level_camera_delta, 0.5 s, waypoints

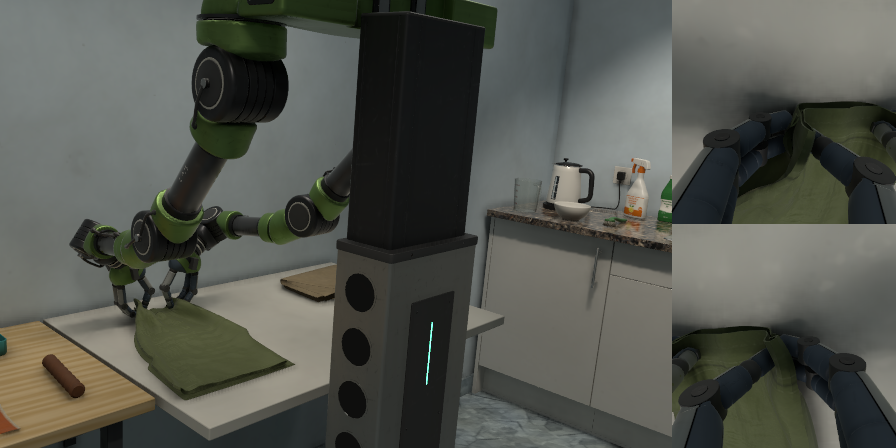R -386 581 1697, -17 97 -15, 67 23 71, 2, tips 0 -14 145, 12 3 147, -12 7 146. L -465 581 1612, 14 97 18, 67 -23 71, 3, tips 0 18 145, 12 -2 147, -12 -2 146. Base. Camera 605, 1 20 98, 100 -6 0

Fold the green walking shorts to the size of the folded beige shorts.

R514446485513500514498t500531482i500477486m500478488 L515446487514500514497t500469484i500525485m500521488 B500500500
